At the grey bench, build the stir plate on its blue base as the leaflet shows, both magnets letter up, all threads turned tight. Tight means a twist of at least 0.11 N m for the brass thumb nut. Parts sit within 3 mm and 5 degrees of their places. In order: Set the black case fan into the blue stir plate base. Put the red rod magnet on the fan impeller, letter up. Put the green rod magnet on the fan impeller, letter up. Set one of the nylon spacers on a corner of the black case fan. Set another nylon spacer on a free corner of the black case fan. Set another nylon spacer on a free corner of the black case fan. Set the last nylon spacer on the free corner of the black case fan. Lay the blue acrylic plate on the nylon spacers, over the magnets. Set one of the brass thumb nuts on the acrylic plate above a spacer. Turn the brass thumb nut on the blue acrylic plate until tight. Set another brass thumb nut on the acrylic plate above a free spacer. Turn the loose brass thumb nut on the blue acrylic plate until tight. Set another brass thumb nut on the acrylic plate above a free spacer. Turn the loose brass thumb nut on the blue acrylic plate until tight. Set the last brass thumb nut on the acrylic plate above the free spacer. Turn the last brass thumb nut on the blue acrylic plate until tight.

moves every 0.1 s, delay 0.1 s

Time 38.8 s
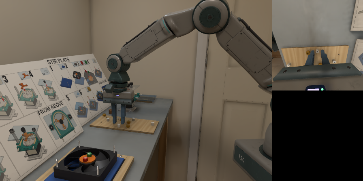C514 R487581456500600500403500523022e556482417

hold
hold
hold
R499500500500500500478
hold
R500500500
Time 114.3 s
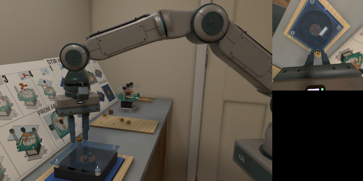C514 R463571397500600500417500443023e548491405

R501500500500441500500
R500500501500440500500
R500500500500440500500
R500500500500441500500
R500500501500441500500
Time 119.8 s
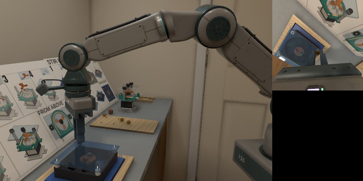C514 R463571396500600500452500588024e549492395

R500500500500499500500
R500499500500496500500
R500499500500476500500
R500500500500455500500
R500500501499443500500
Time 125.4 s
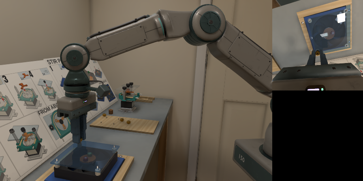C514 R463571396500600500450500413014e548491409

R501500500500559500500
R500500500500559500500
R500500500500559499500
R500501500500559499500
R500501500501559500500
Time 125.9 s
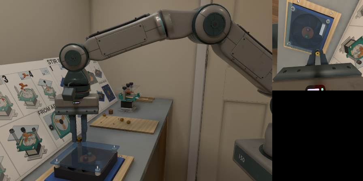C514 R463571396500600500400500499014e548491402

R500501500501560500500
R500501500500560500500e501501491
R501501501500556500500
R501501501500537500500
hold
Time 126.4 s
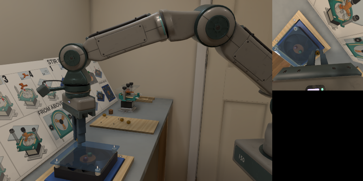C514 R463571397500600500445500583015e549491396

hold
hold
R500501500500519500500
R500501500500535500500
R500501500500529500500
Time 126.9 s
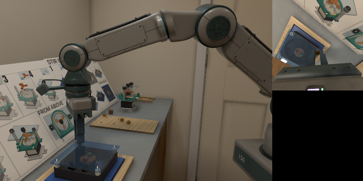C514 R463571396500600500464500593015e549491395

hold
hold
hold
R500500500500501499512
hold
hold
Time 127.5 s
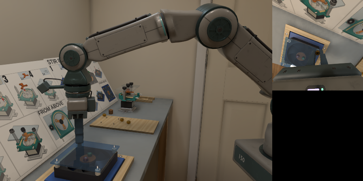C514 R463571396500600500481500598019e549492393

hold
R500499500500489501500
R500499500500469501500
R500498500500454500500
R500498501500448500500
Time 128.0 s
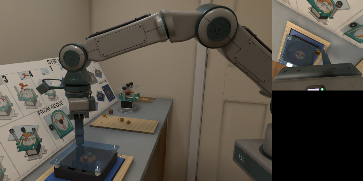C514 R463571396500600500464500593026e549491394

R500497501500448500500
R500497500500448500500
R500498500500448500500
R500498500500448500500
R500497500499448500500
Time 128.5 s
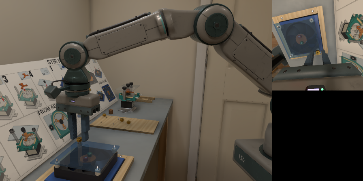C514 R463570397500600500404500528026e549490400

R500497500499447500500
R500498500500447500500
R500497500500448500500
R500497500500448500500e498501514
R500498500500448500500
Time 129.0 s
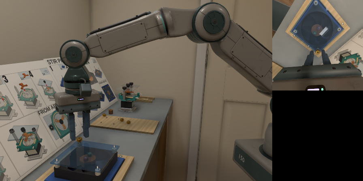C514 R463568396500600500420500440026e549490405

R501497502500459500500
R503495505500478500500
R507494514500490500500
R512495526500492500500
R516499535500488500500
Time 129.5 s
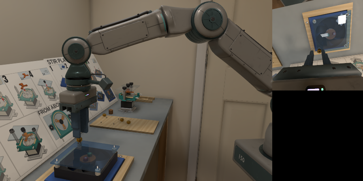C514 R465566399500600500466500406026e550488411

R518502540500484500500
R518505539500481500500
R517506537500481500500
R515507534500481499500
R515507532500481499500
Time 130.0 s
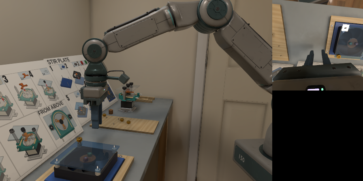C514 R474568418499600500493500400026e557481421

R514507531500480500500
R515506531500480500500
R515505531500481500500
R514505531500481500500
R514504533500481500500
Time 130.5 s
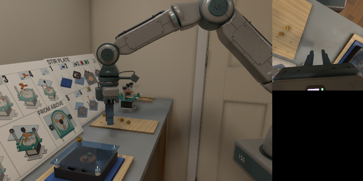C514 R481571433500600500528500404026e562479431

R515504534500481500500
R517505535500481500500
R518506537500480500500
R518509539500482500500e512502525
R517512540500485500500
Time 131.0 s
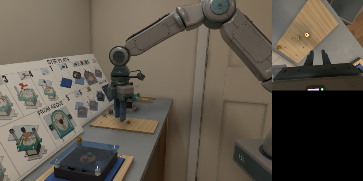C514 R490574451500600500558500419026e569477440

R515514533500489500500
R510515521500494500500
R505515510
R502515504
R501510501
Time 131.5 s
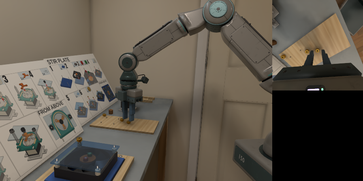C514 R497581465500600500571500430026e572479449

R500505500
hold
hold
hold
R500499500500500500473
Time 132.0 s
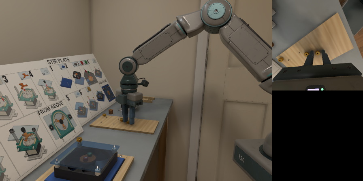C514 R497584465500600500571500430026e571480450

hold
hold
hold
R500497500
R500490500
R499482494500499500500
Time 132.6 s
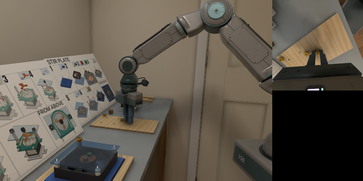C514 R497583465500600500571500430014e571480450

R498474482500496500500
R497473468500491500500
R495476456500485500500
R495482450500481500500
R494485450500480500500
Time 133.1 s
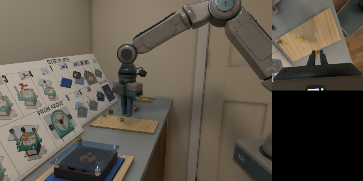C514 R495571451500600500581500441014e574475444

R495488453500479500500
R495490456500479499500
R495491458500479499500
R496492459499479500500
R496493459499479500500
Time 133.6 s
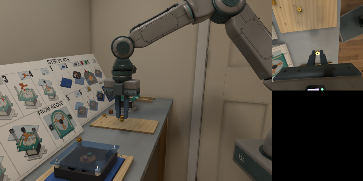C514 R492565428500600501597500475014e572473436

R496493460500480500500
R495493459500480500500
R495494460500479501500e491504493
R495495460499479500500
R496495459499479500500
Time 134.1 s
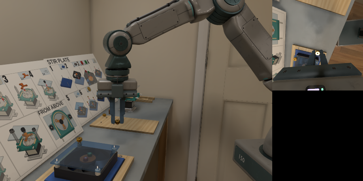C514 R489562407500600500599500511014e569474431

R495496456500480500500
R495497454500480500500
R494499451500479500500
R495501449500479500500
R495504448500482501500
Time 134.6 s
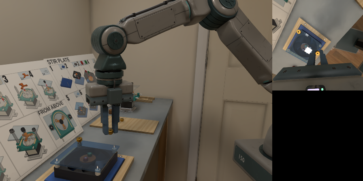C514 R486560384500600500588500547014e561478424

R495508449499486501500
R495512460499491500500
R497513475
R498510489500487500500
R500504496500467501500
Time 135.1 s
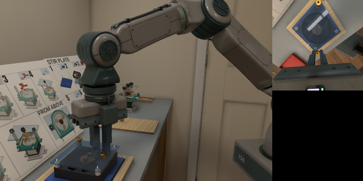C514 R483565364500600500578500562014e553485414

R500501499500451501500
R500500501500445500500e492511514
R500500501500456500500
R500500500500477500500
hold
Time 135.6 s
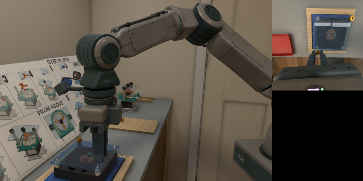C514 R483566364500600500513500599014e550489418

hold
hold
R497503501
R494507500
R494509500
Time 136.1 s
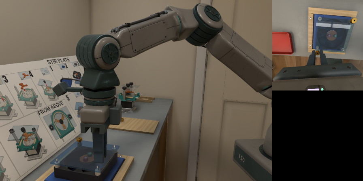C514 R482567364500600500512500599014e549490418

R496509500
R499507500
R499505500500504500500
R500503500500523500500
R500502500500545500500
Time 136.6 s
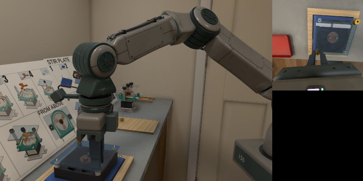C514 R481570364500600500516500599014e548492418

R500502500500557500500
R500502500500560500500
R500502500500560500500e505493489
R500502500500560500500
R500502500500560500500
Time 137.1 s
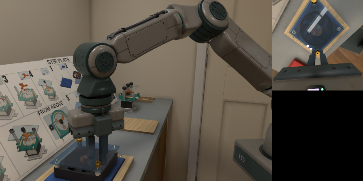C514 R481570364500600500591500541014e551488412

R500502500500560500500
R500503500500560500500
R500503500500560500500
R500503500500560500500
R500503500500560500500
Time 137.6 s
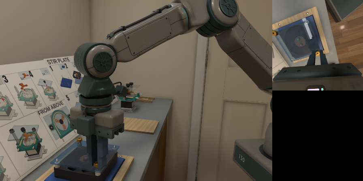C514 R481570364500600500581500442014e554484405

R500503500500560500500
R500503500500560500500
R500503500500561500500e504499488
R500503501500561500500
R500503501500560500500
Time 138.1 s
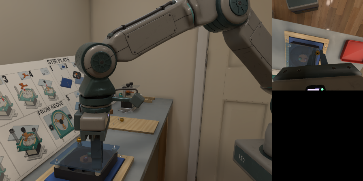C514 R481570364499600500490500400014e557482398

R500503501500560499500
R500503500500560499500
R500503500500560500500
R500503500501560500500
R500503500501560500500
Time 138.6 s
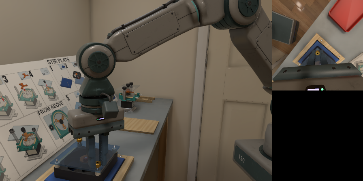C514 R481570364500600500409499458014e559481391

R500503500501560500500
R500503500500560500500
R500503500500561500500
R500503500500557500500
R500503500500537500500
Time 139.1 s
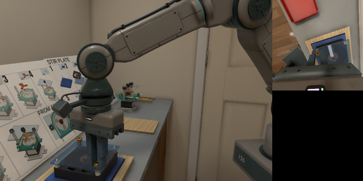C514 R481570364500600500418500558014e562481383

R500503500500515499510
hold
R500503500500501500500
hold
R500499500500496500500e499498504
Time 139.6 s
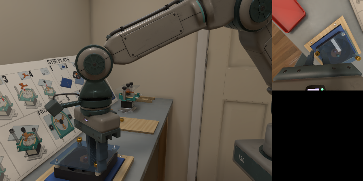C514 R481571364500600500433500575024e562482380

R500500501500477500500e497498509
R500500501500455500500
R500499500500443500500
R500499499500441500500
R500500500500441500500
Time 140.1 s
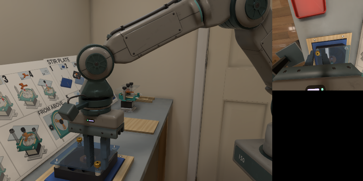C514 R481571364500600500402500522024e561481384

R500500501499441500500
R500500500499441500500
R500499500500441500500
R500499500500441500500
R500500500500441500500
